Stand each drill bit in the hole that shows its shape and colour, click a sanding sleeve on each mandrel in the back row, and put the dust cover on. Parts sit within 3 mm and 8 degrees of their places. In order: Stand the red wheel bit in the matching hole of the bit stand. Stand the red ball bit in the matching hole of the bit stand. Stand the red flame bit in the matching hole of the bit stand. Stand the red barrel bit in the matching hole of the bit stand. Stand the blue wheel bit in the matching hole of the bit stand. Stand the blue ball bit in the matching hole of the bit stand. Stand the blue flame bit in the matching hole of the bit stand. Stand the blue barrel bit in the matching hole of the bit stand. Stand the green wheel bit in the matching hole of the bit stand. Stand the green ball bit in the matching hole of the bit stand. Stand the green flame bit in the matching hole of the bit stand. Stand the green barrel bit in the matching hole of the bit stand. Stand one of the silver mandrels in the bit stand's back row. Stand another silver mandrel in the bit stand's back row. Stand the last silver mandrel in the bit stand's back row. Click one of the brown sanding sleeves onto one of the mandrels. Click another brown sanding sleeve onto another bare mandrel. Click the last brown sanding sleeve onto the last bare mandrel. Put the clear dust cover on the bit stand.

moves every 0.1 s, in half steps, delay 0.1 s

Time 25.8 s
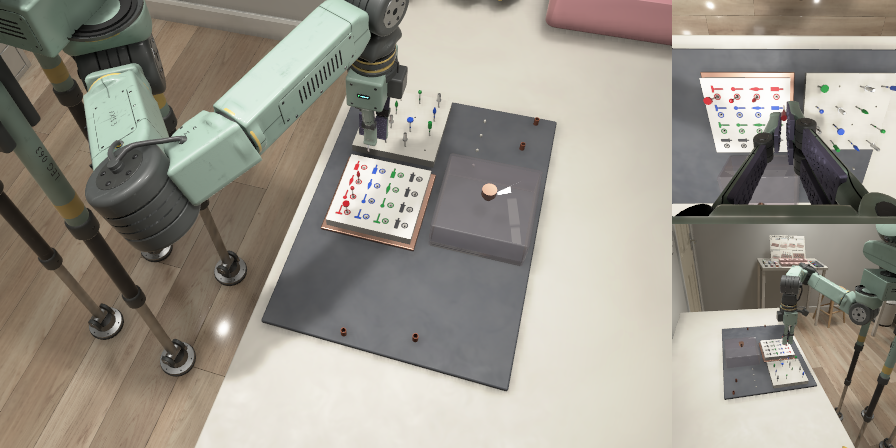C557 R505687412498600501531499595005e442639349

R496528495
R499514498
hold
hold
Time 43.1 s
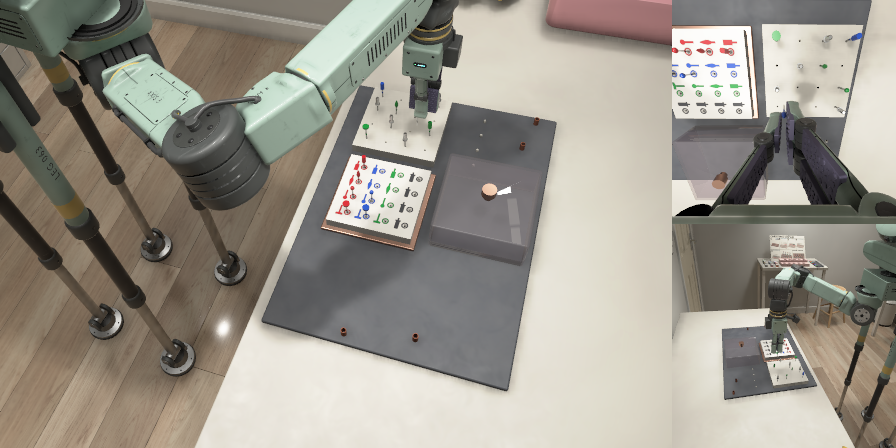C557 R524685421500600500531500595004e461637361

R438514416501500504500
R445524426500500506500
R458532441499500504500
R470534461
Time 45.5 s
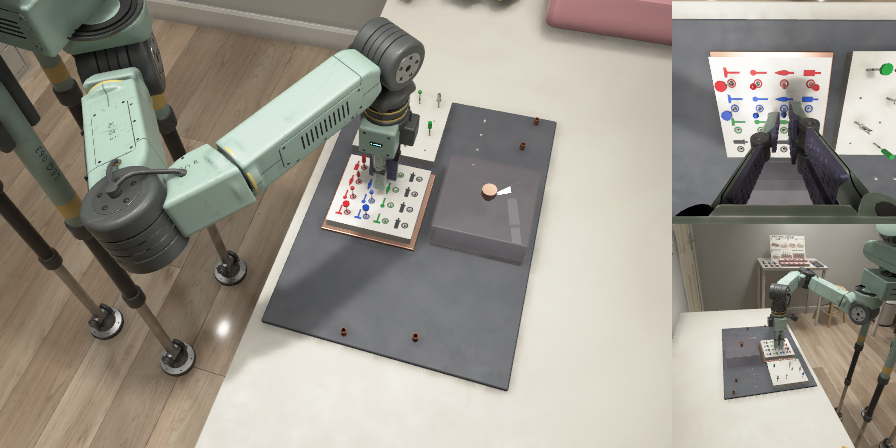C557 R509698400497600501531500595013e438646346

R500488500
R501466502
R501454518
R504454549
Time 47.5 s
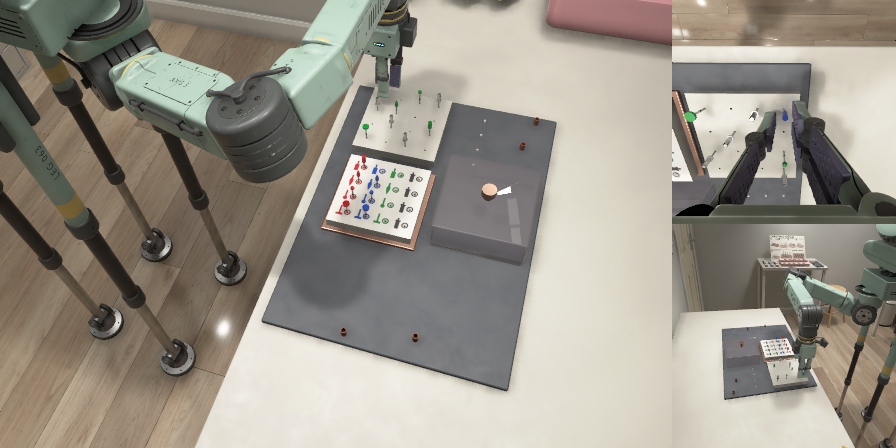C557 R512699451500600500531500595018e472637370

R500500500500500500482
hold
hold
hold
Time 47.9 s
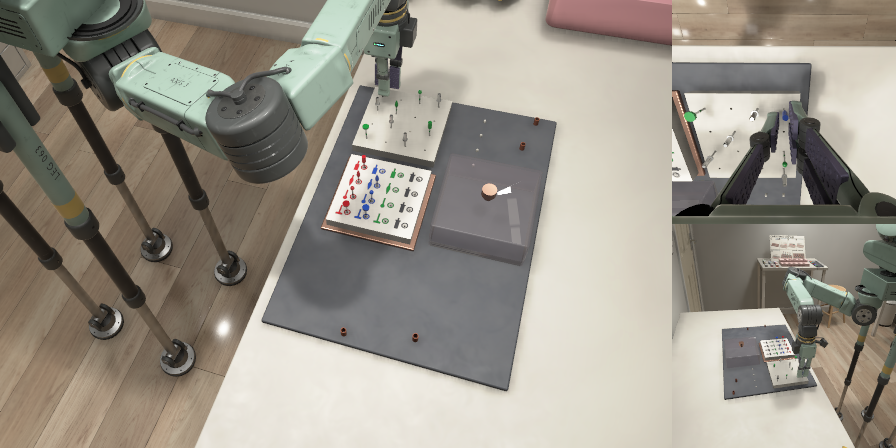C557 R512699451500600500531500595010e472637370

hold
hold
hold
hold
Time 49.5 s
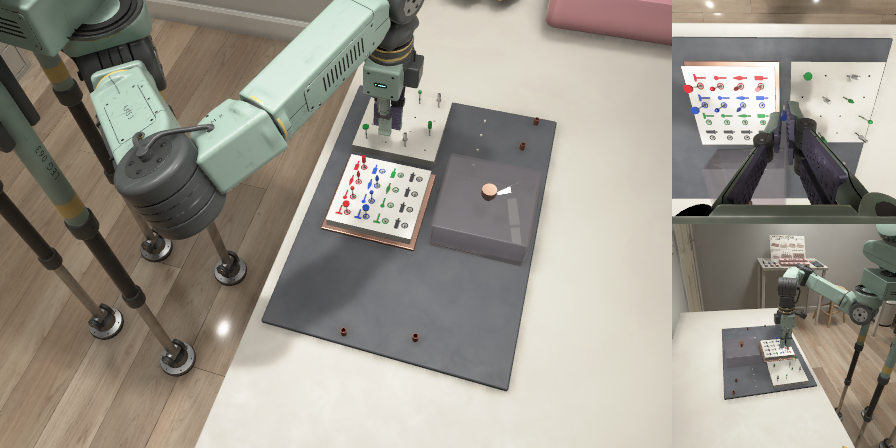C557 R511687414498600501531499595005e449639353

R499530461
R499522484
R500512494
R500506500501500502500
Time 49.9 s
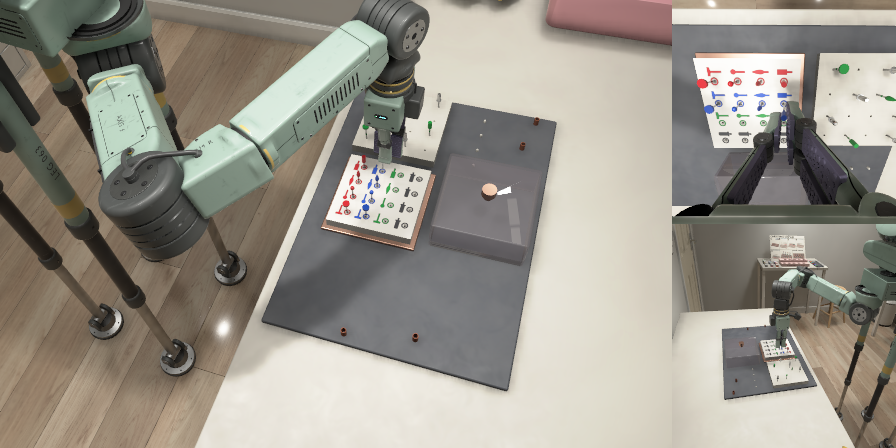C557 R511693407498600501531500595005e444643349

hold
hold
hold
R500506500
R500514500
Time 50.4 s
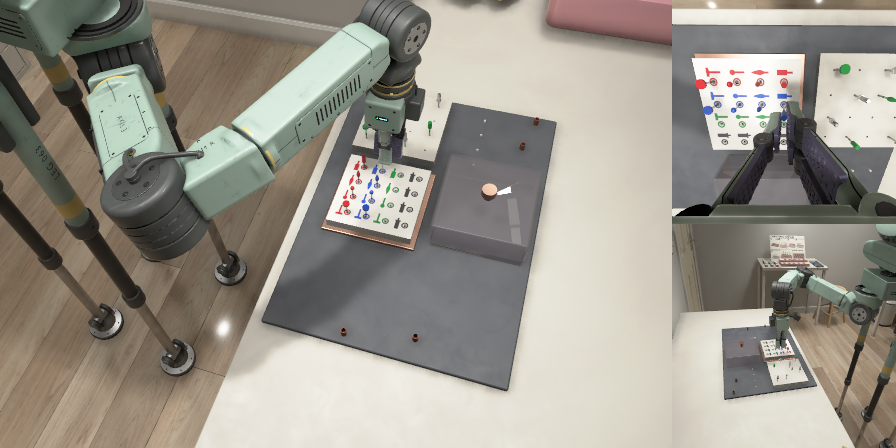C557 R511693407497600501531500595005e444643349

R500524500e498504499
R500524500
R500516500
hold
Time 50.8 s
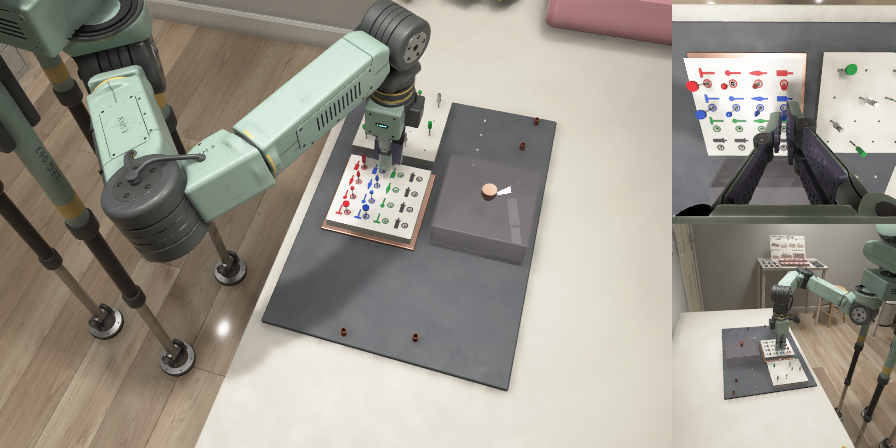C557 R511697407497600501531500595005e444644349

hold
hold
R500500500500500500514
R500500500500500500512
hold
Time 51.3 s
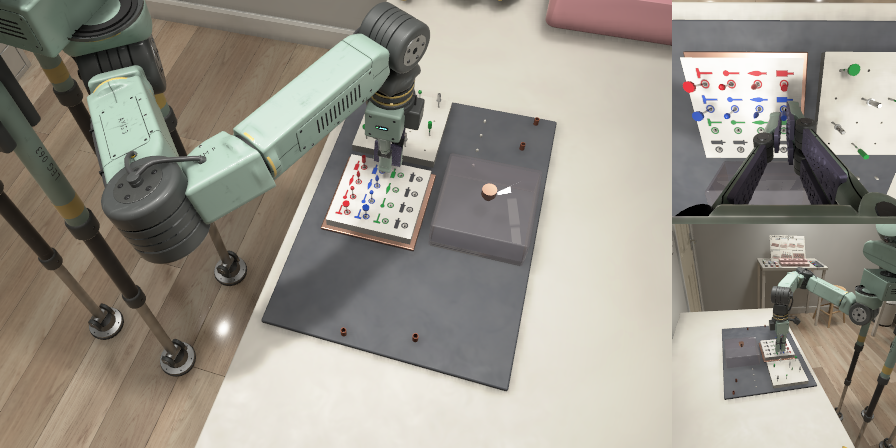C557 R511698407497600501531500595005e444645349

hold
hold
hold
R500488500
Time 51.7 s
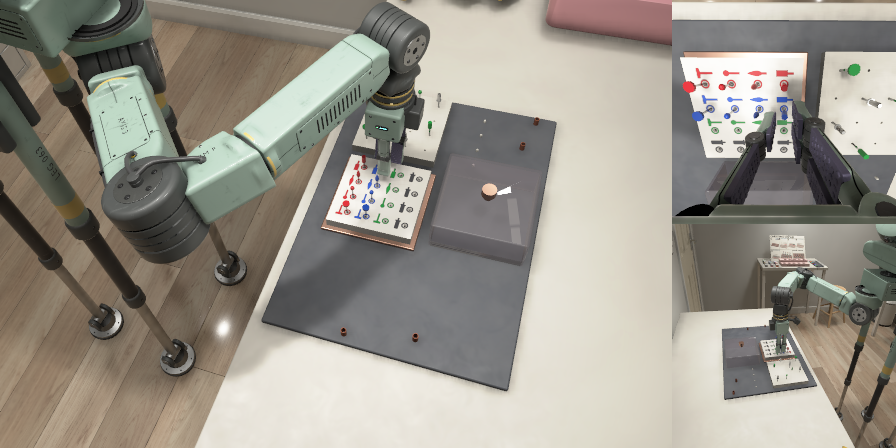C557 R511698407497600501531500595018e444645349

R500466500
R494458521499500498504
R482468559499500496500
R471488588499500496500
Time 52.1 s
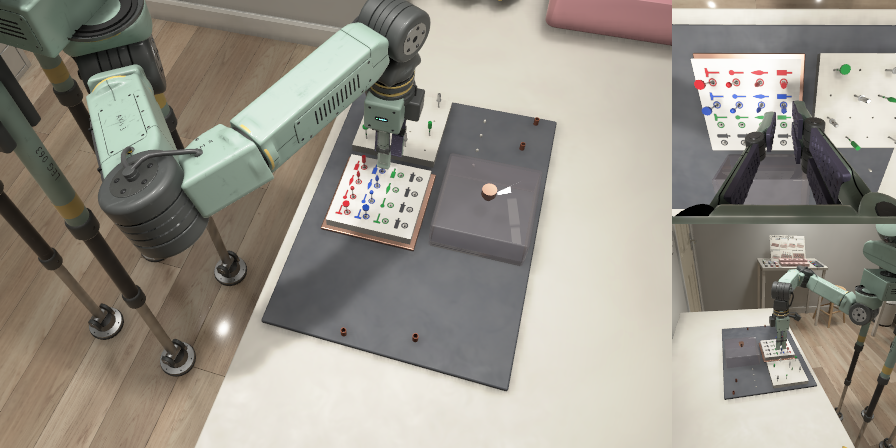C557 R510692409497600501531500595019e444642350

R471500592499500496500
R477518571
R488538537
R496544509
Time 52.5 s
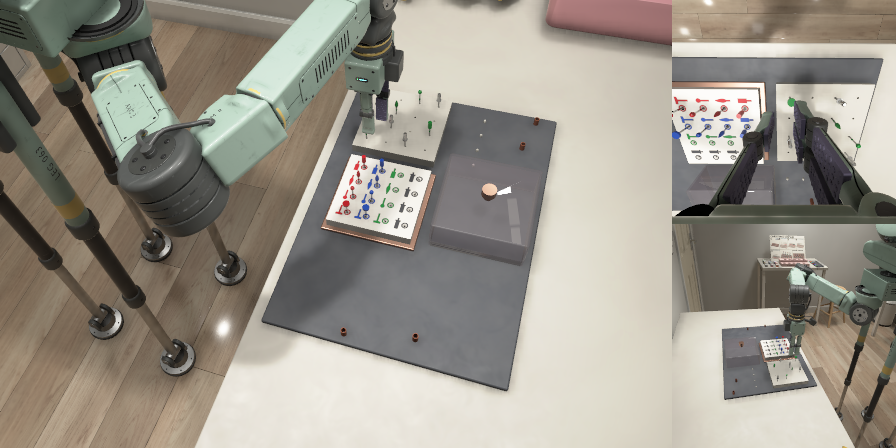C557 R505692426500600500531500595022e451638354

R499530498
R499514498500500500500
hold
hold
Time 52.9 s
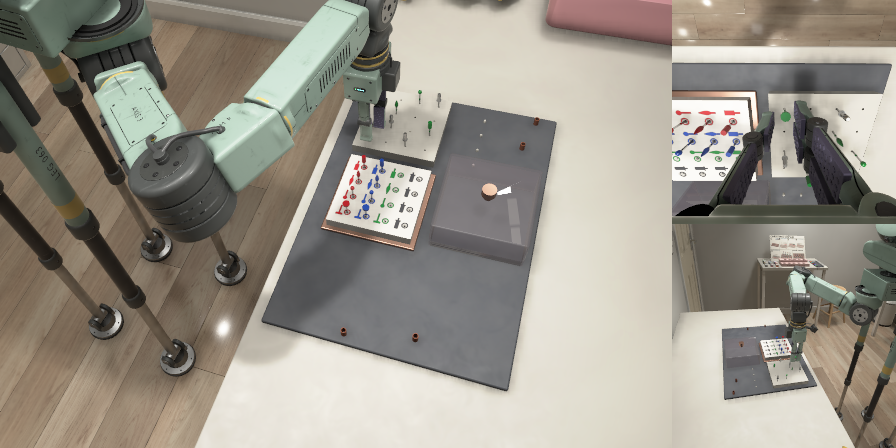C557 R504699427500600500531500595022e452641353

hold
R500500500500500500478
hold
hold
hold
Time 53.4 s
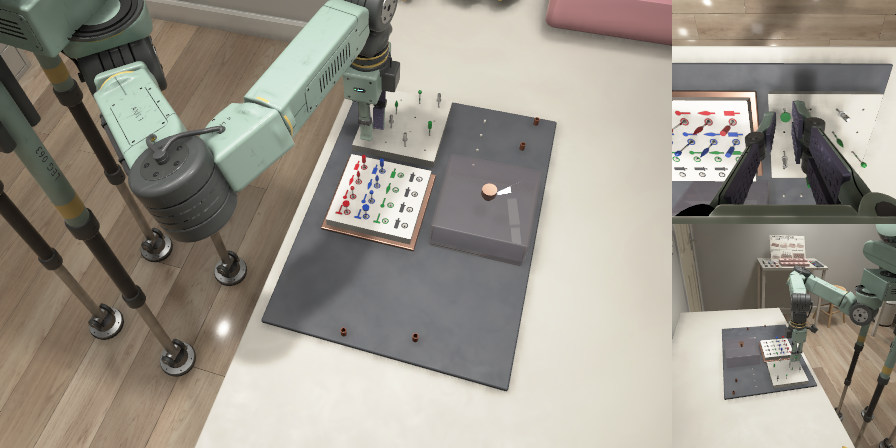C557 R504699427500600500531500595014e452641353

hold
hold
hold
hold
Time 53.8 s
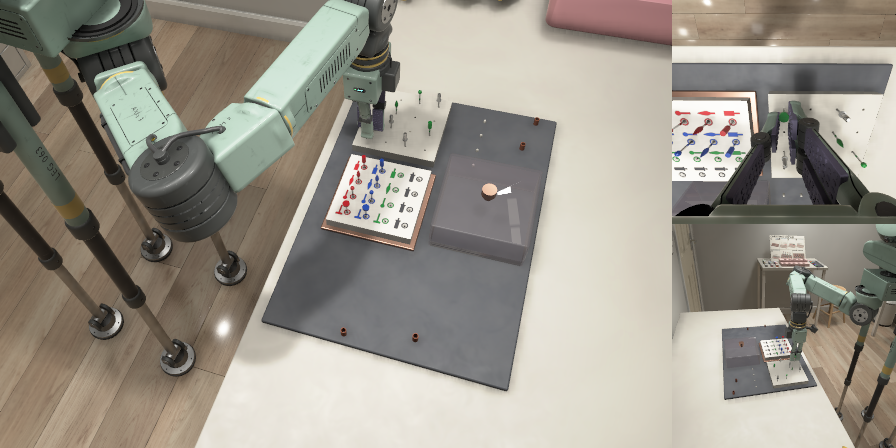C557 R504699427500600500531500595009e452641353

R500488500
R500464500
R503444482
R507436452
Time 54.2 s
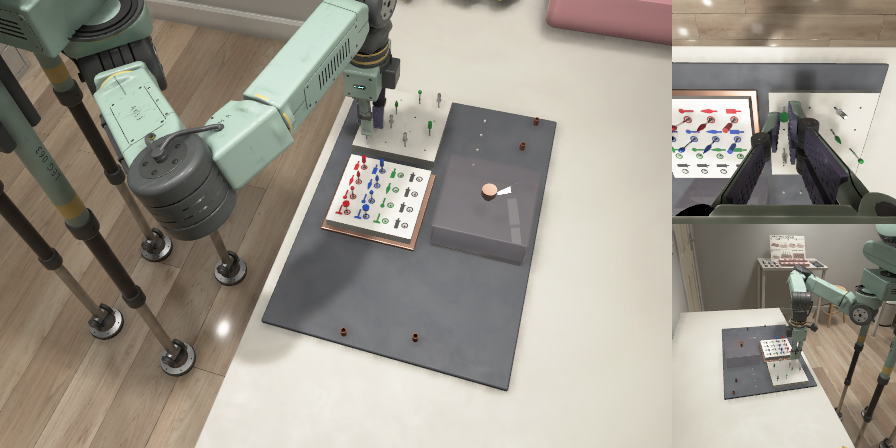C557 R504696427500600500531500595009e452640354

R511448422501500502500
R514466400499500504500
R516484391
R517496389499500502500
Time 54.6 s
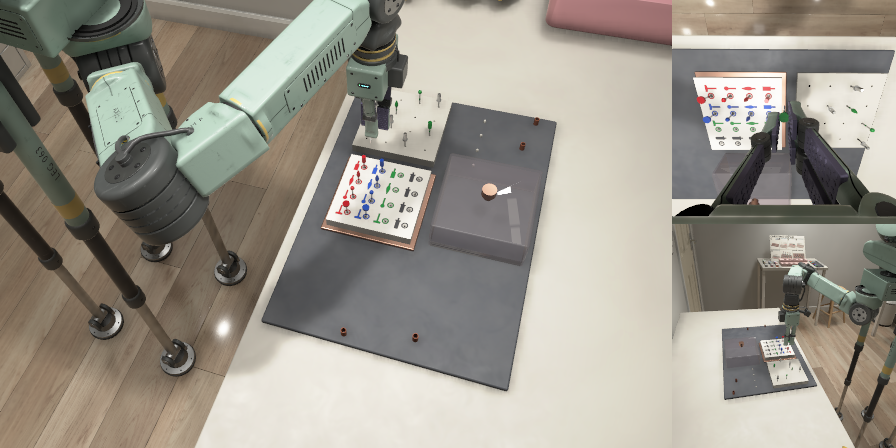C557 R506685413499600500530500595009e443638350

R515506394499500502500
R513518402e462494490
R511530422499500502500e465480496
R508538448
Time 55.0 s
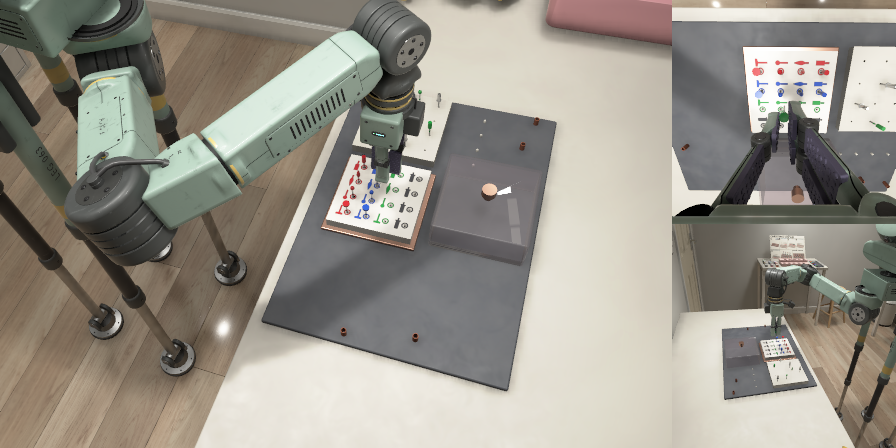C557 R510686391497600501530500595009e434641346

R506536469
R503526489
R501514498
R500506500
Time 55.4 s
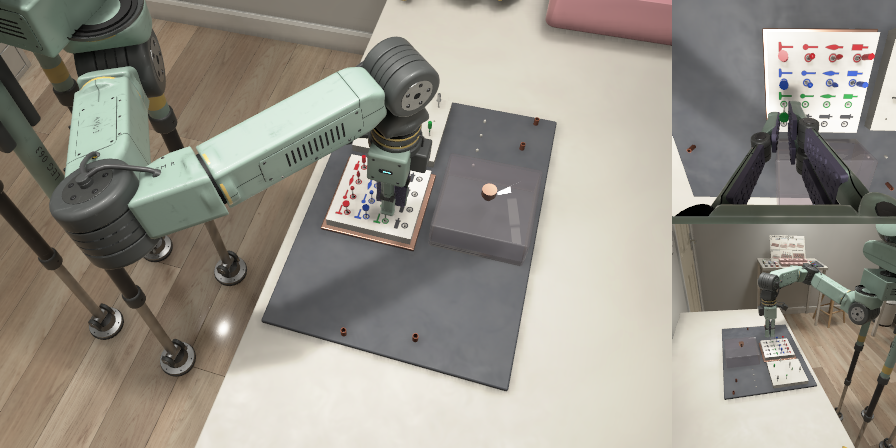C557 R511692383496600500530501595009e432641346

hold
hold
R500506500
R500516500
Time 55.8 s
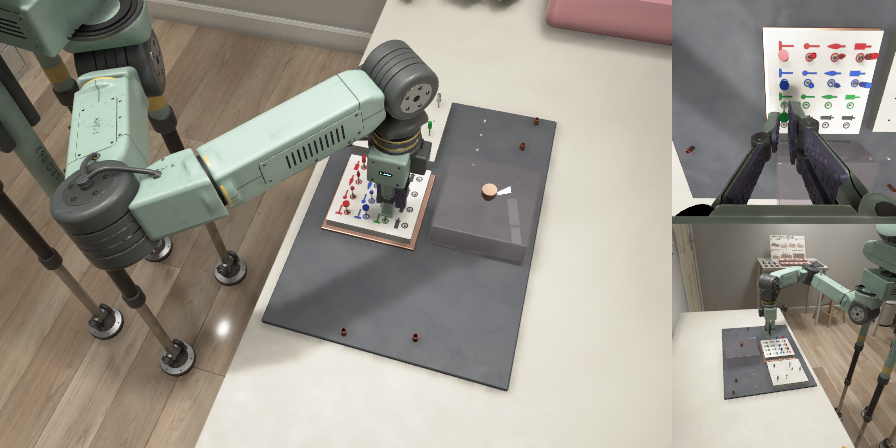C557 R511693383496600500530501595009e432642346

R500524500
R500524500
R500516500
hold
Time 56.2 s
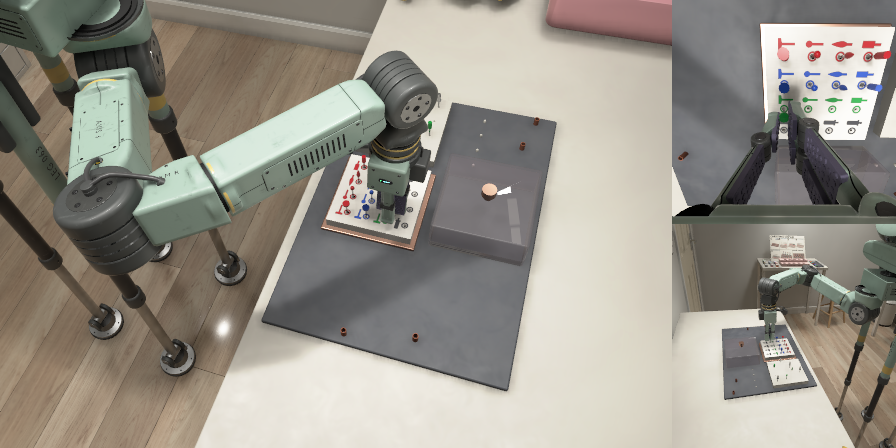C557 R511698383496600500530501595009e432644345

hold
hold
R500500500500500500515
R500500500500500500512
hold
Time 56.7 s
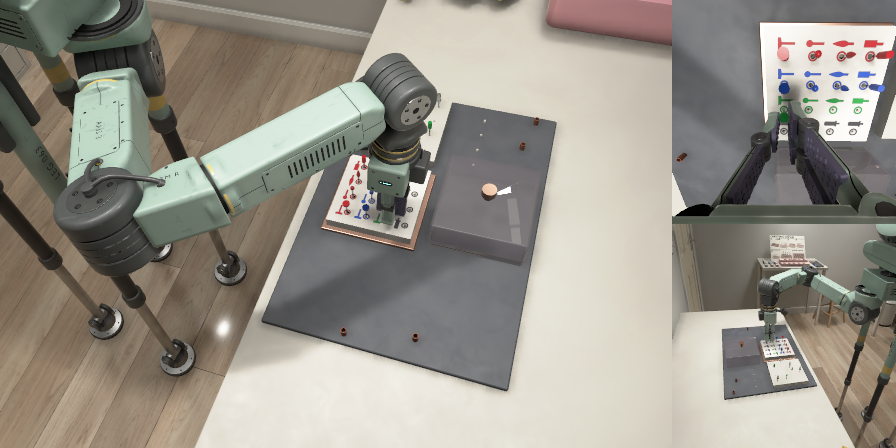C557 R511698383496600500530501595010e432644345

hold
hold
hold
R500488500500500500497
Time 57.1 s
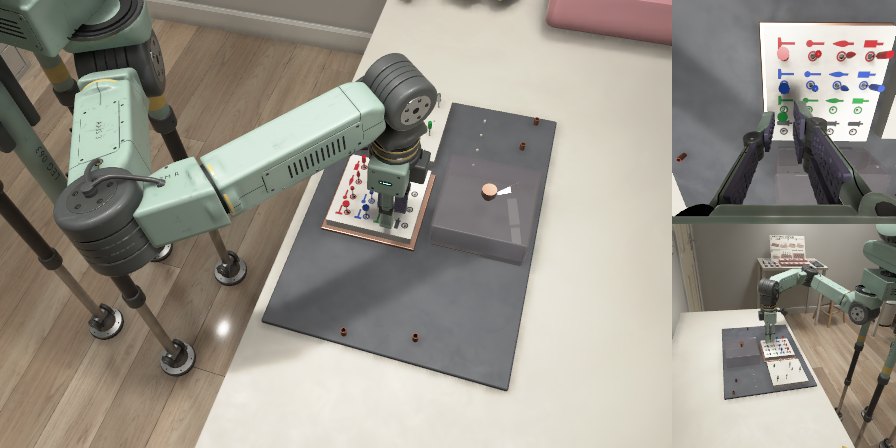C557 R511698383496600500530501595021e432644345

R500466500
R506452521
R516454556
R523470587499500498500
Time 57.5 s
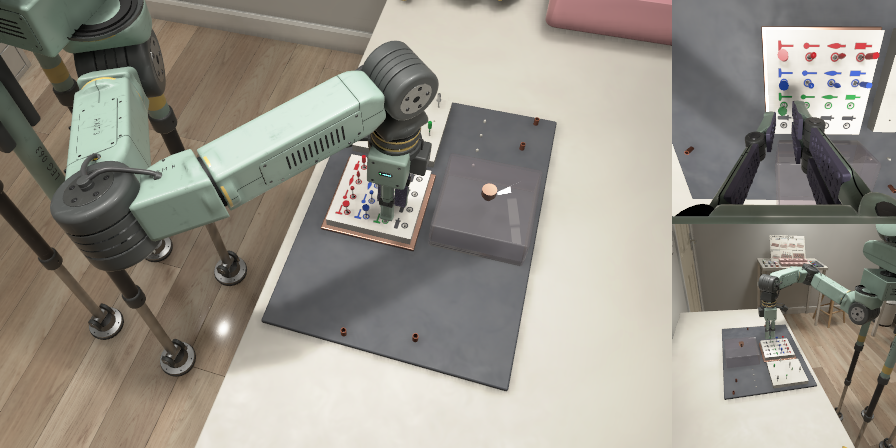C557 R511692384497600500531501595018e432641346

R528486604
R530498608
R533500611
R532500609501500498500
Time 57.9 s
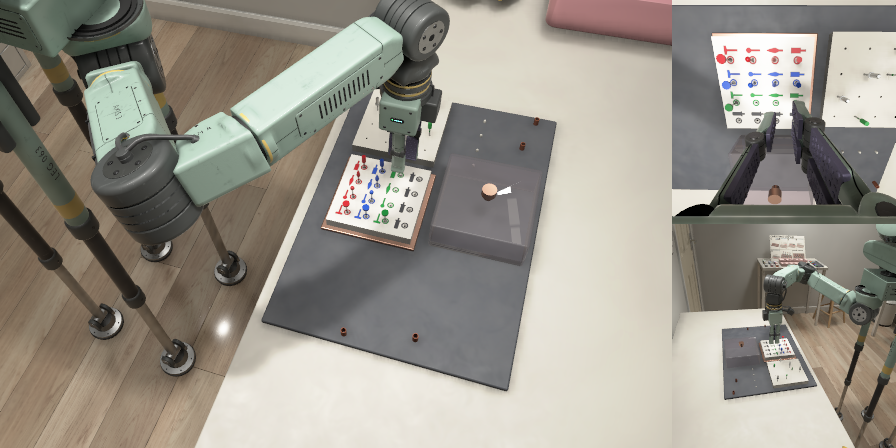C557 R517688404497600500531501595018e446637352

R531500612
R530502610e573482556
R533502611501500498500
R530508602501500496500
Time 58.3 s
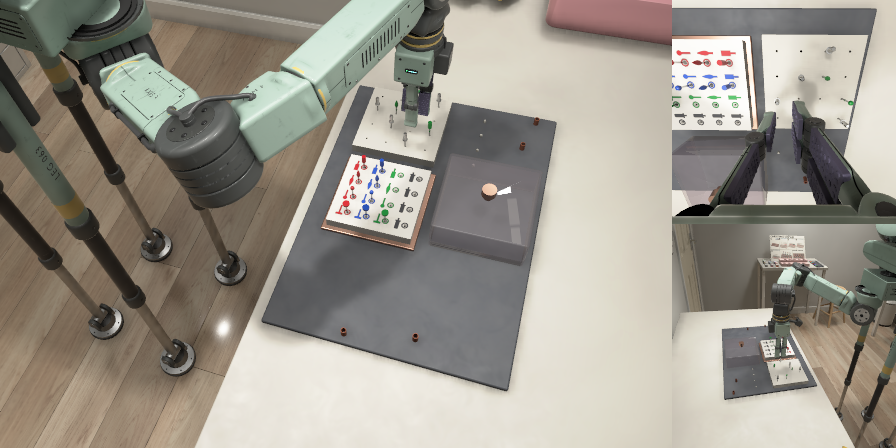C557 R523688427498600500531501595018e462634362

R526518588
R517532560
R508546529
R502544506
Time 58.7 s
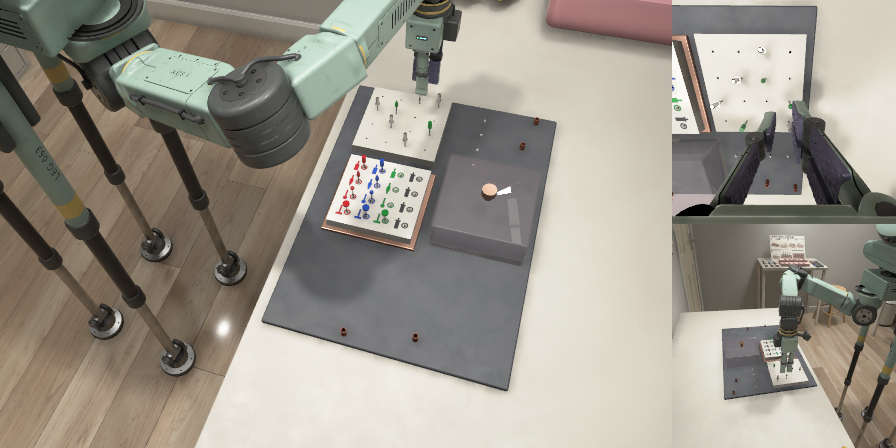C557 R528691444500600500531501595018e474634373

R499530498
R499514498
hold
R499502498
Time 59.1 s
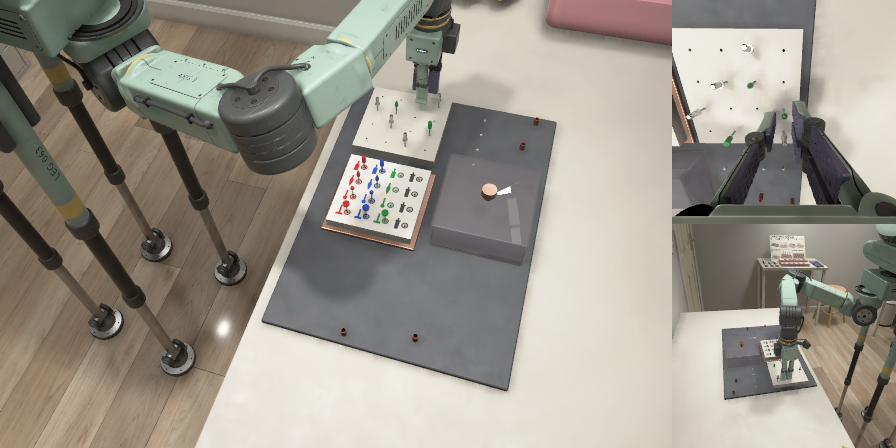C557 R528699446500600500531500595018e475637373

hold
R500500500
R500500500500500500482
hold
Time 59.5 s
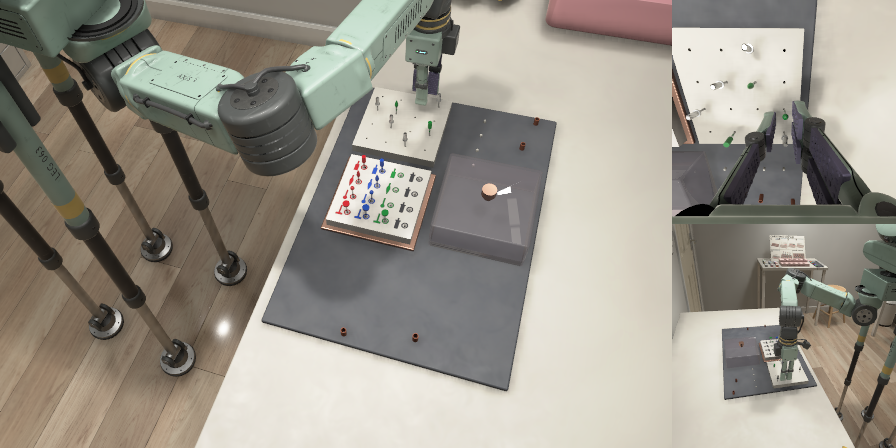C557 R528699446500600500531500595018e475637373

R500500500
hold
hold
hold
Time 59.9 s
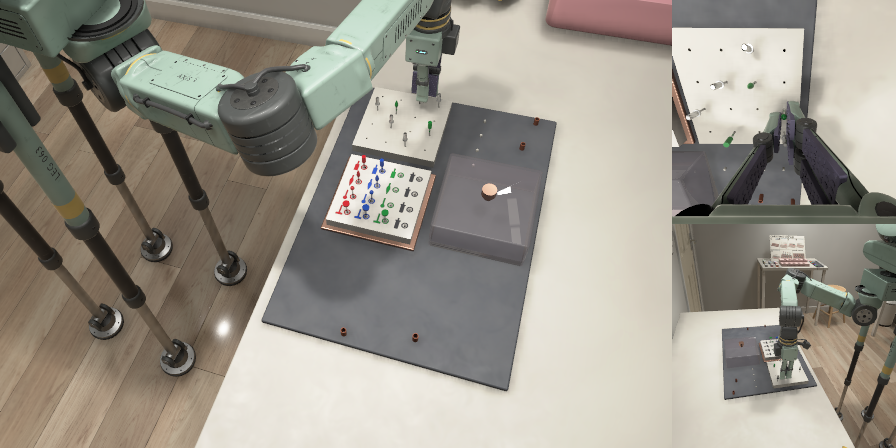C557 R528699446500600500531500595005e475637373

hold
hold
R500486500
R500464500
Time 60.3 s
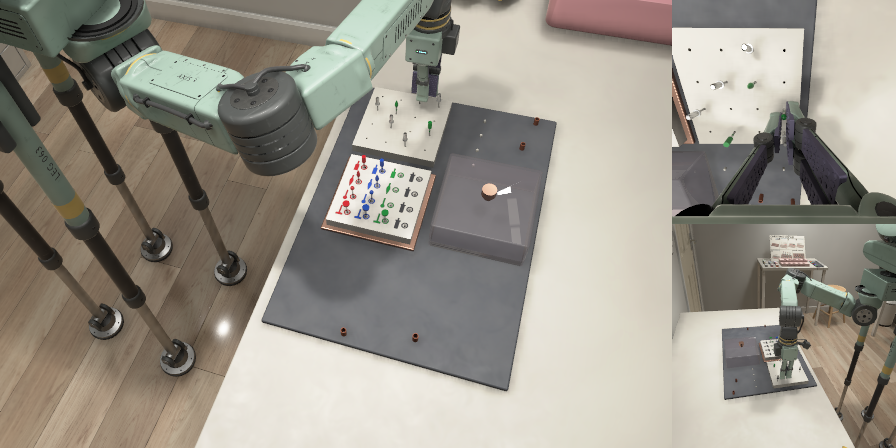C557 R528699446500600500531500595004e475637373

R494446481
R485444450
R478456419501500502500
R473470402
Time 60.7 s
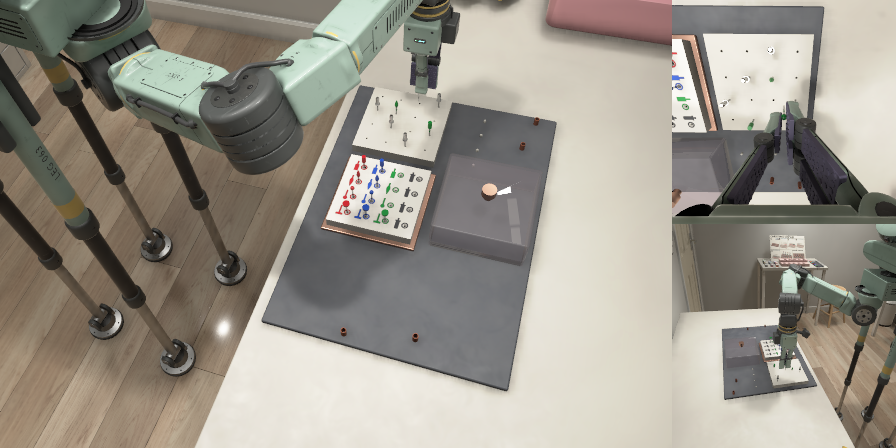C557 R527690442500600500531500595004e471633371

R471486394499500504500
R471496394499500504500
R472502396
R470504392501500502500
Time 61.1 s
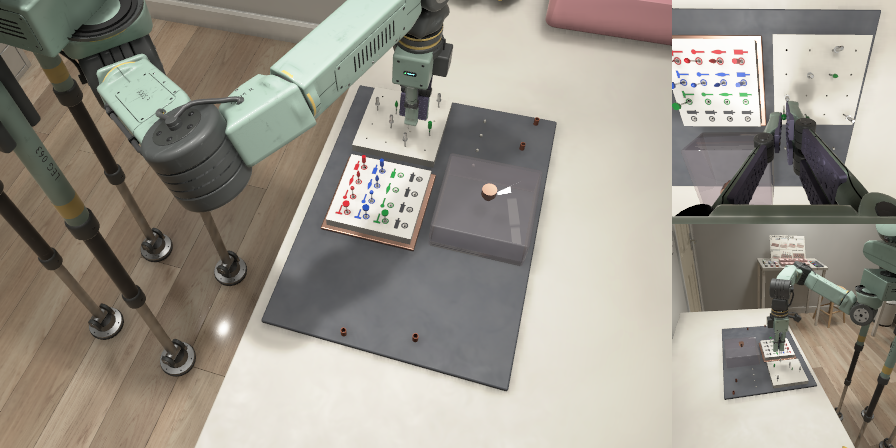C557 R521686418498600501531500595004e457634359

R472508396501500504500
R474516405e439512470
R479524421
R485528440
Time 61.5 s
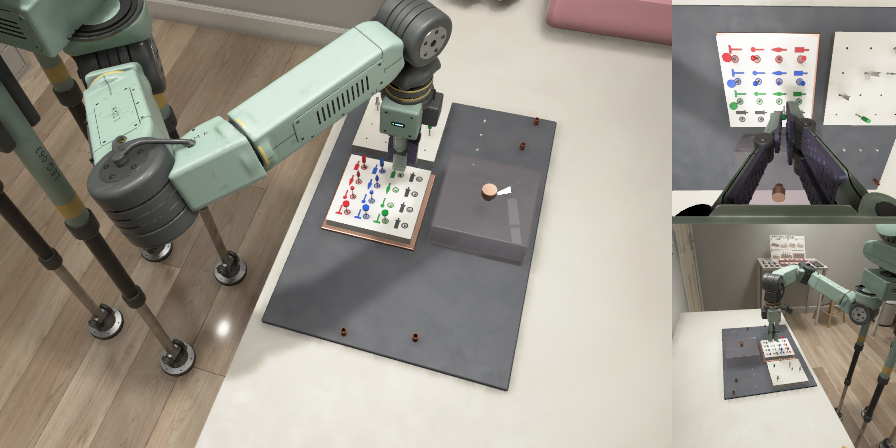C557 R515688397497600502531499595004e442638350

R492526465498500501500
R497520482
R498512494
hold
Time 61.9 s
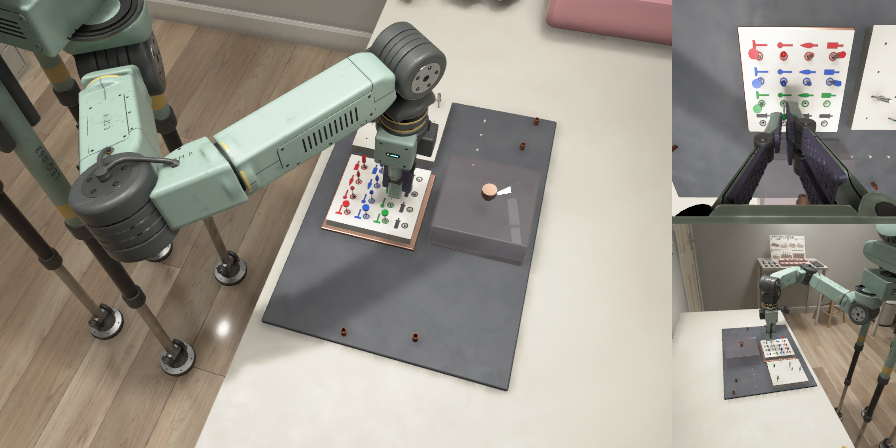C557 R514693390496600501531500595004e437641347

hold
R500500500
hold
R500504500
R500512500
R498518501
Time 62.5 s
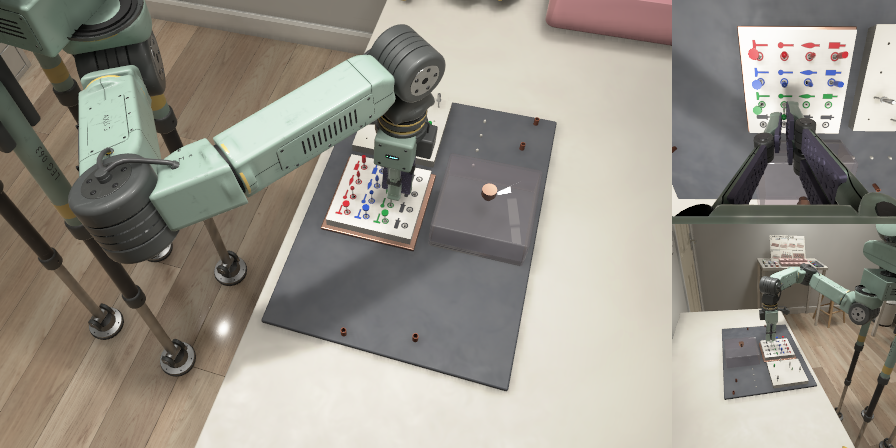C557 R514693390496600501531500595004e437641347

R498524501
R500520500
R500512500
hold
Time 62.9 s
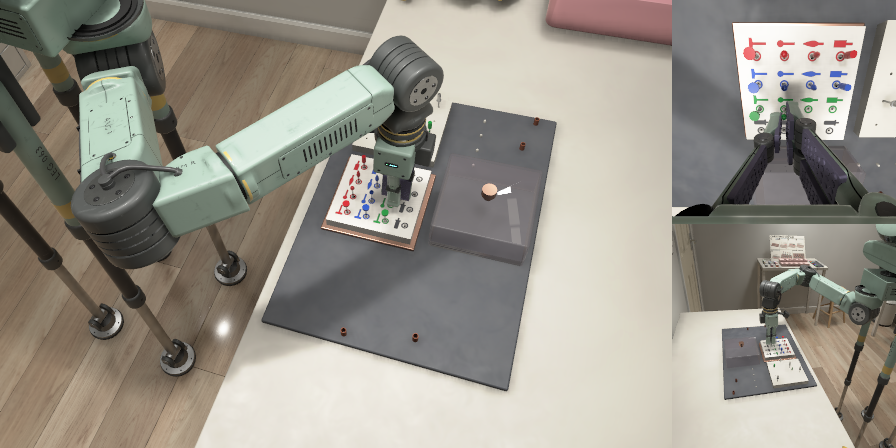C557 R513698390496600501531500595004e437643347

hold
hold
R500500500500500500514
R500500500500500500512
hold
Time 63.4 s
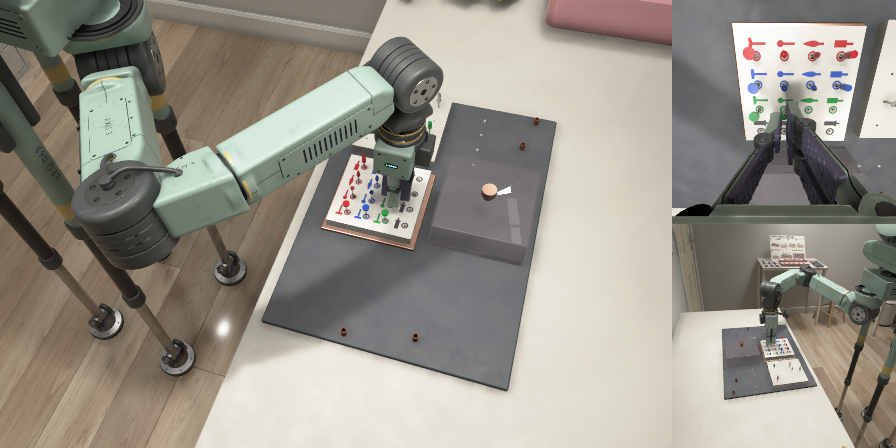C557 R513698390496600501531500595006e436643346

hold
hold
hold
R500488500
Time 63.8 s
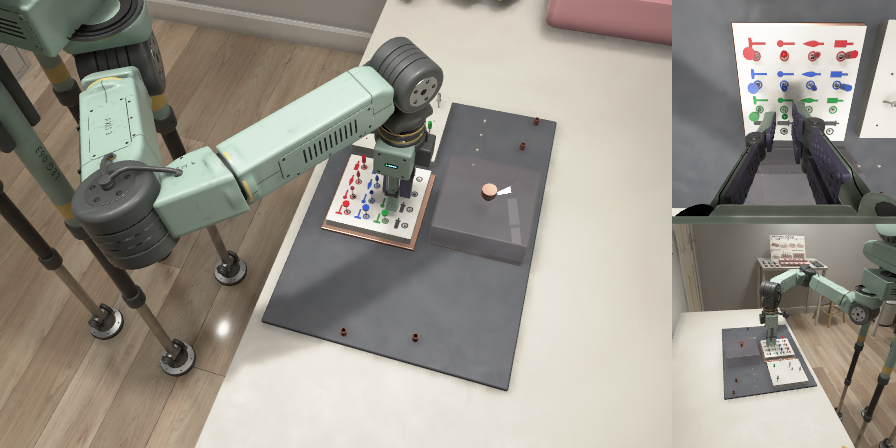C557 R513698390496600501531500595018e436643346

R500466500
R502450520
R505446553
R510456585
